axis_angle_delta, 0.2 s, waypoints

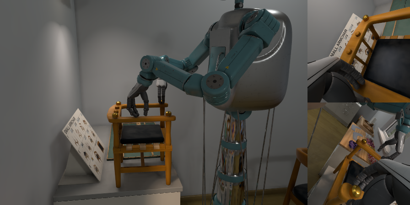R 343 -142 1104, 0 0 -100, 26 97 0, 30, tips 15 26 124, 24 70 125, 7 72 126. L 468 121 1106, -18 10 -98, -84 51 20, 29, tips 15 -25 124, 24 -69 126, 6 -69 125. Base. Camera 494 1166 1387, -8 -97 -22, -100 8 -1

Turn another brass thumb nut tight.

right position: 2.2 -1.4 -0.1; rotation: -0.67 -0.14 -0.73 0.4; gripper: 2.8; thumb: -0.1 -0.1 0.0; index: 0.0 -0.2 0.0; middle: -0.1 -0.5 -0.1
left position: -0.3 0.2 -1.6; rotation: 0.59 0.81 0.00 2.4; gripper: 3.7; thumb: 0.0 0.0 0.0; index: 0.3 -1.6 0.1; middle: 0.0 0.0 0.0
base: 0.0 0.0 0.0
